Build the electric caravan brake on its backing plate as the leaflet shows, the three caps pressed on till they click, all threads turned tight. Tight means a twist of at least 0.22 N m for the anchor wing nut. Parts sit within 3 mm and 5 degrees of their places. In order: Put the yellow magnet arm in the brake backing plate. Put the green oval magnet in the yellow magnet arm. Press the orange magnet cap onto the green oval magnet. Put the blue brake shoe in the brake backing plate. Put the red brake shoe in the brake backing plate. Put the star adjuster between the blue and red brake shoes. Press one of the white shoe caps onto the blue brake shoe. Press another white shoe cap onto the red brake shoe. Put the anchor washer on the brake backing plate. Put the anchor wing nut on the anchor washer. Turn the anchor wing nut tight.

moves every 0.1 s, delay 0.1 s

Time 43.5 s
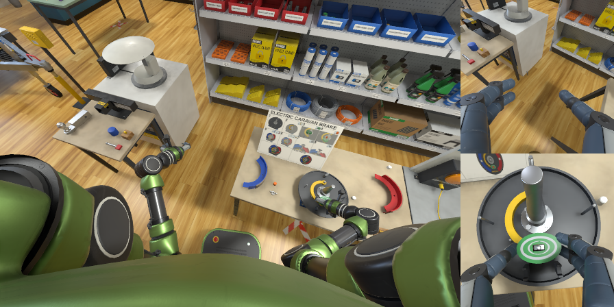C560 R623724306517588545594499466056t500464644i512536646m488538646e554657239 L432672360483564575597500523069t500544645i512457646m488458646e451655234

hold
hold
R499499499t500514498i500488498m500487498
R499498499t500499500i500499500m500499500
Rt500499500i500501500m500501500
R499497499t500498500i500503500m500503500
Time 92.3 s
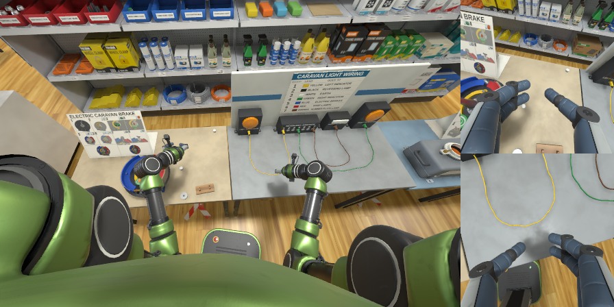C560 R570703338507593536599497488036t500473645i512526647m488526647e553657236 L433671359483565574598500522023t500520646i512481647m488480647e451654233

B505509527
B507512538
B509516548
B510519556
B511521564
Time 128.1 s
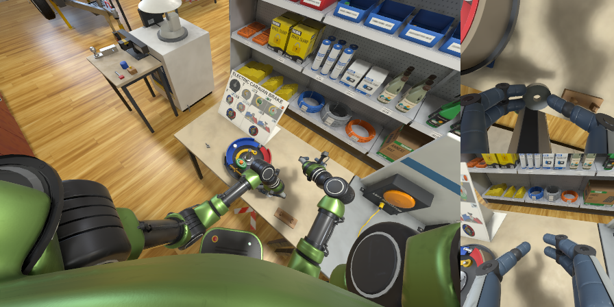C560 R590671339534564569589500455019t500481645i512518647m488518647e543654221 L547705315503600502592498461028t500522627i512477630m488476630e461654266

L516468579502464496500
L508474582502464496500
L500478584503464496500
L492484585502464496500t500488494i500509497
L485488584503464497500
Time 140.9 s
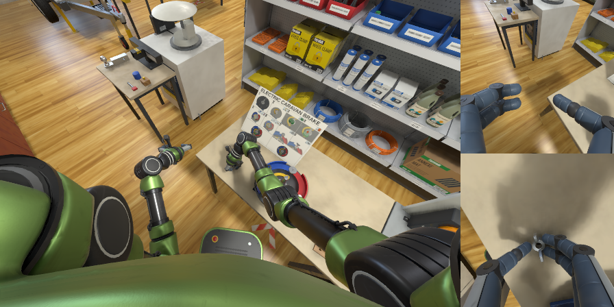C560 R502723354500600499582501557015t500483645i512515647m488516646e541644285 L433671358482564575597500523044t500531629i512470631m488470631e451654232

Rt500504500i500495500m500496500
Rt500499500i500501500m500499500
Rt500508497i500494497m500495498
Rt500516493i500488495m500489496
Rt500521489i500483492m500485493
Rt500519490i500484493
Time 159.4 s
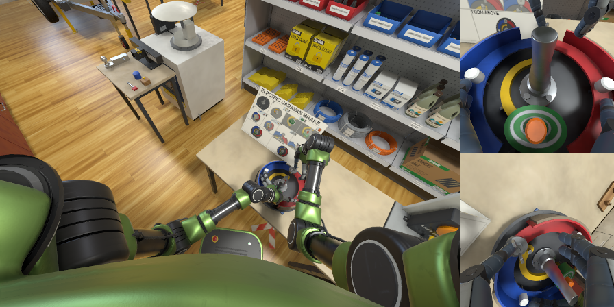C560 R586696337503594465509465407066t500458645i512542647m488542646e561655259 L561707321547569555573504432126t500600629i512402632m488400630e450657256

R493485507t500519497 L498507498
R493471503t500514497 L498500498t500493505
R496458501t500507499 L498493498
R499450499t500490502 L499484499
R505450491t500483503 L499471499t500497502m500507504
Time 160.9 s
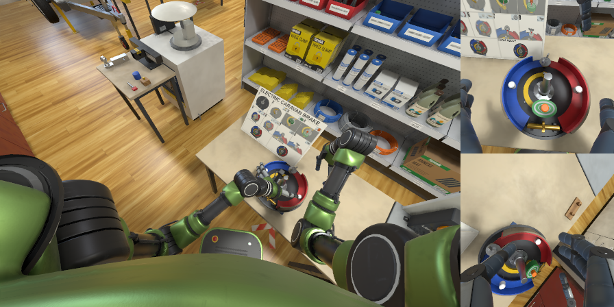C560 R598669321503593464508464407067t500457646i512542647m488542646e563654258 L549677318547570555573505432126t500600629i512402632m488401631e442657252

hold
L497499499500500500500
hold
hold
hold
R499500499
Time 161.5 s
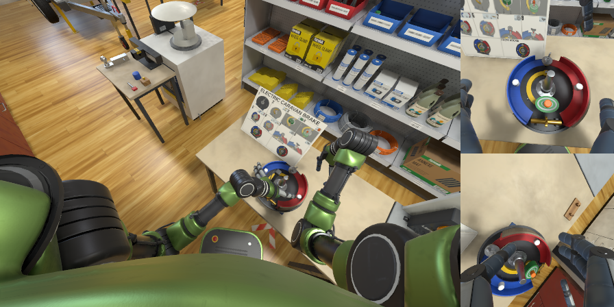C560 R598669320503593464508464407067t500457646i512542647m488542646e563654258 L547676318547570555573505432126t500600629i512402632m488401631e440657250

L499500499
L498501499
hold
R500500499
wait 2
R499500499
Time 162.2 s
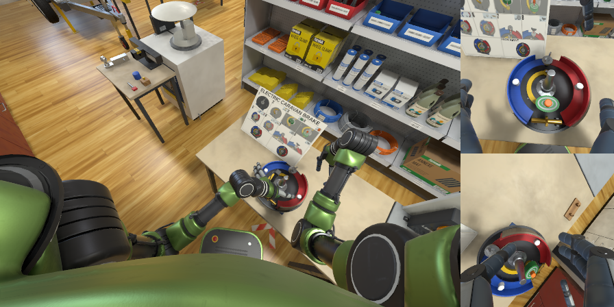C560 R598669320503593464508464407067t500457646i512542647m488542646e563655258 L547676318547570555573505432126t500600629i512402632m488401631e440657250

hold
hold
hold
hold
hold
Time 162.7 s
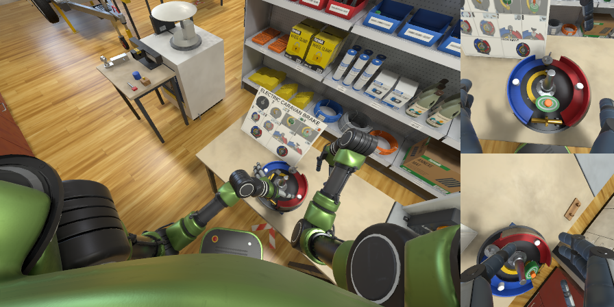C560 R598669320503593464508464407067t500457646i512542647m488542646e563655258 L547676318547570555573505432126t500600629i512402632m488401631e440657250

done
